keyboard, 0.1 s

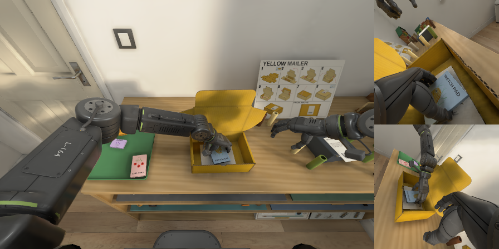R 320 389 268, -11 99 9, -76 -14 64, 55, tips 12 6 104, 17 73 105, 4 73 105, -10 74 102, -23 75 91. L 137 549 318, -1 100 0, -98 -1 -20, 69, tips 13 1 104, 18 -81 105, 3 -82 105, -10 -81 102, -23 -77 91. Base. Head 0 49. Camera 582, 0 75 66, 100 0 0

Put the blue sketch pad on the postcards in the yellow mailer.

L> f1 x15
